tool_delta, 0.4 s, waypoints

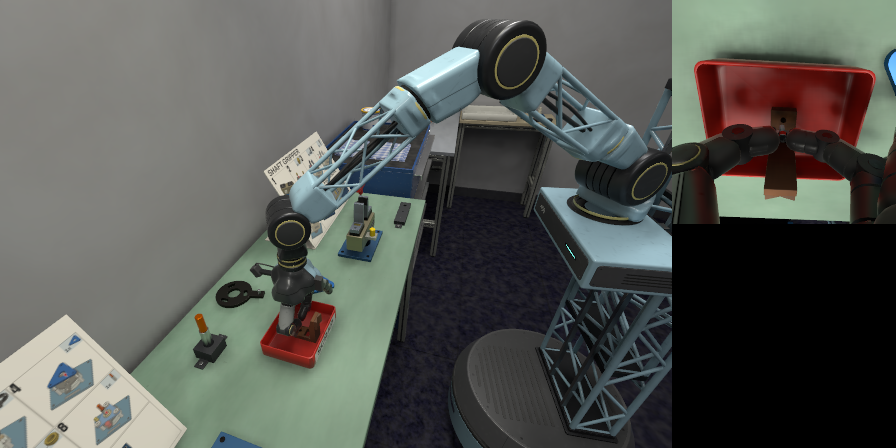R -110 604 532, -1 100 0, 33 1 94, 5, tips 0 -17 158, 30 117 164, 0 12 160, -30 116 164. Camera 1511, -2 53 85, 100 4 0

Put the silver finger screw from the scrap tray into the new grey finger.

R500508467500500483496t500501499i500502497m500498499r500500500
